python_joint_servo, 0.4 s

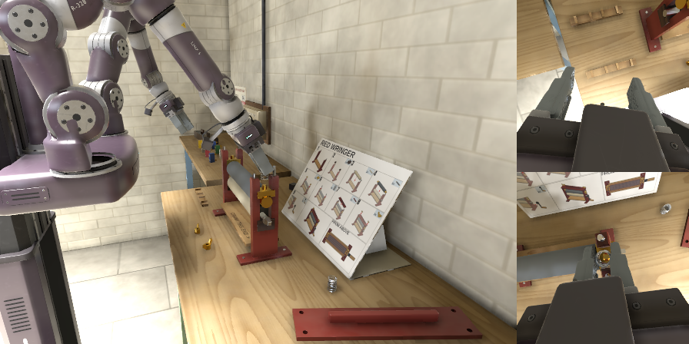R joints -6 -16 64 97 -31 6 36, 454 -156 260, 51 1 -86, 1 -100 0, 21. L joints 59 27 -6 134 -119 -38 42, 329 399 276, 49 -23 -84, -43 -90 0, 72. Torso joints 795. Base. Camera 184 -898 499, 31 90 -30, 95 -32 -1
right.servo_j([-0.108, -0.288, 1.116, 1.693, -0.534, 0.097, 0.620])
right.gripper.move(0.021)
left.servo_j([1.025, 0.469, -0.104, 2.345, -2.079, -0.664, 0.741])
left.gripper.move(0.072)
torso.move(0.795)
base.move(0.000, 0.000, 0.000)

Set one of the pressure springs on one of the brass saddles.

right.servo_j([-0.106, -0.306, 1.237, 1.616, -0.713, 0.074, 0.799])
right.gripper.move(0.015)
left.servo_j([1.025, 0.472, -0.102, 2.345, -2.074, -0.663, 0.736])
torso.move(0.796)
